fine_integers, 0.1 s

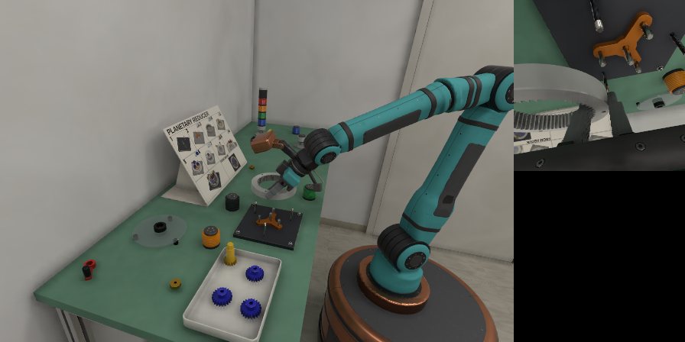R 520 219 94, 62 9 -78, -15 99 0, 23. Camera 281 969 537, 32 -85 -42, -93 -37 4
51989,21949,9360,-1851,24611,583,2302

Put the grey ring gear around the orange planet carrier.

49827,27810,10637,-2865,24535,933,24
